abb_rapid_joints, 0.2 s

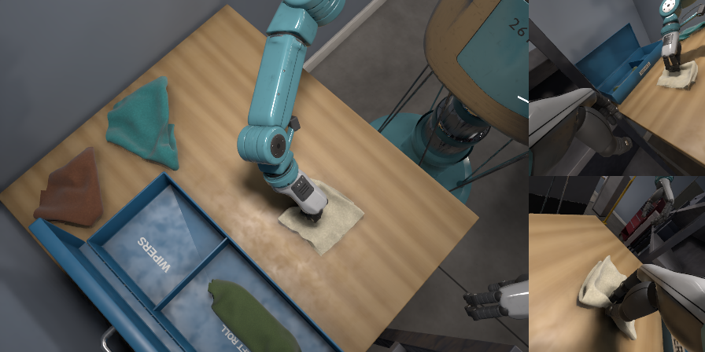R joints 58 26 -67 60 96 -64 -73, 507 -125 869, 0 2 -100, -3 100 2, 1, tips 14 36 126, 21 51 126, 3 52 126. L joints 65 70 -85 126 36 -38 56, 438 212 988, 10 -19 -98, -91 37 -17, 36, tips 15 -21 124, 21 -73 125, 4 -73 125. Torso joints 389. Base. Camera 724 -43 1773, -22 -20 -96, -70 72 1
T_ROB_R: MoveAbsJ [58.0,25.9,-67.1,60.2,96.4,-63.6,-73.5], vmax, fine, tool0;
T_ROB_R: g_MoveTo 1.1;
T_ROB_R: Set_thumb [14.2,35.7,125.6];
T_ROB_R: Set_index [21.0,51.3,125.8];
T_ROB_R: Set_middle [3.3,52.4,126.1];
T_ROB_L: MoveAbsJ [64.7,70.0,-84.6,125.5,36.4,-38.3,55.6], vmax, fine, tool0;
T_ROB_L: g_MoveTo 36.3;
T_ROB_L: Set_thumb [14.7,-21.3,124.2];
T_ROB_L: Set_index [21.4,-72.5,125.3];
T_ROB_L: Set_middle [3.8,-72.7,125.2];
Set_torso [388.7];
Set_base [0.0,0.0,0.0];

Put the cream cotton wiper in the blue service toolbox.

T_ROB_R: MoveAbsJ [58.4,26.6,-66.9,61.6,96.3,-64.1,-72.4], vmax, fine, tool0;
T_ROB_R: g_MoveTo 0.0;
T_ROB_R: Set_thumb [17.2,56.9,118.5];
T_ROB_R: Set_index [19.9,40.0,121.0];
T_ROB_R: Set_middle [4.1,45.5,122.7];
T_ROB_L: g_MoveTo 36.6;
T_ROB_L: Set_thumb [14.8,-21.1,124.2];
T_ROB_L: Set_index [21.4,-72.6,125.3];
T_ROB_L: Set_middle [3.8,-72.8,125.1];
